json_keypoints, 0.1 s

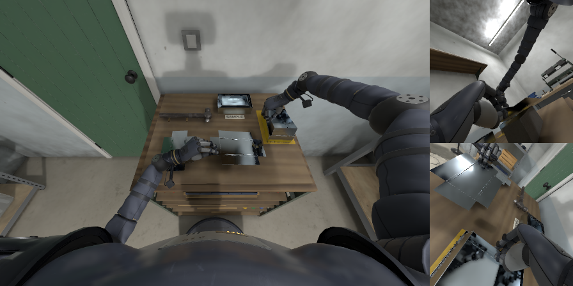R 626 -273 83, -1 -8 -100, 8 99 -8, 0, tips 15 39 124, 25 51 125, 4 52 125, -10 43 56, -22 42 51. L 417 1 116, 23 -90 -38, -9 37 -93, 0, tips 14 -38 124, 24 -50 124, 5 -50 123, -10 -43 56, -22 -42 51. Base. Head 0 56. Camera 121 0 615, 56 0 -83, 0 -100 0
{"right": {"points": [627.5, -263.8, 203.0, 625.7, -282.8, 84.1, 627.3, -262.9, 82.6], "thumb": [15.2, 38.9, 123.5], "index": [24.7, 50.8, 125.1], "middle": [3.8, 52.1, 125.3], "ring": [-9.9, 42.8, 55.5], "little": [-21.8, 41.6, 50.9]}, "left": {"points": [390.0, 108.7, 161.4, 416.5, 4.7, 106.8, 418.4, -2.6, 125.3], "thumb": [14.3, -38.0, 123.8], "index": [24.2, -50.3, 123.6], "middle": [4.7, -50.4, 122.7], "ring": [-10.1, -43.2, 55.5], "little": [-21.9, -41.7, 50.9]}, "base": [0.0, 0.0, 0.000], "head": [0.001, 0.977]}

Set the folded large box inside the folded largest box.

{"right": {"points": [627.2, -263.9, 201.4, 625.5, -283.1, 82.6, 627.0, -263.3, 81.0], "thumb": [18.4, 64.8, 111.4], "index": [20.8, 39.7, 120.1], "middle": [5.3, 42.4, 120.2], "ring": [-10.0, 43.0, 55.1], "little": [-21.4, 41.6, 51.0]}, "left": {"points": [391.5, 107.2, 157.7, 417.5, 5.2, 99.3, 419.6, -2.8, 117.5], "thumb": [15.3, -39.0, 122.8], "index": [23.2, -54.3, 124.6], "middle": [5.7, -52.4, 123.7], "ring": [-10.2, -43.5, 55.3], "little": [-21.5, -41.7, 50.9]}, "base": [0.2, 0.0, 0.000], "head": [0.003, 0.976]}
